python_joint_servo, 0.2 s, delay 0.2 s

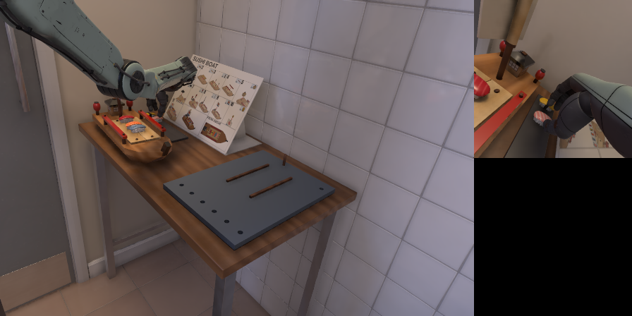R joints -48 43 48 45 -70 -70, 440 626 905, -7 19 -98, -33 92 20, 32, tips 19 30 148, 31 82 150, 8 82 149, -13 49 80. Torso joints 698. Base. Camera 230 -644 1372, 38 80 -46, 92 -37 10
arm.servo_j([-0.832, 0.744, 0.838, 0.780, -1.221, -1.223])
arm.gripper.move(0.032)
arm.move_thumb(0.019, 0.030, 0.148)
arm.move_index(0.031, 0.082, 0.150)
arm.move_middle(0.008, 0.082, 0.149)
arm.move_ring(-0.013, 0.049, 0.080)
torso.move(0.698)
base.move(0.000, 0.000, 0.000)

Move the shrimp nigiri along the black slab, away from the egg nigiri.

arm.servo_j([-0.832, 0.745, 0.827, 0.782, -1.214, -1.231])
torso.move(0.699)
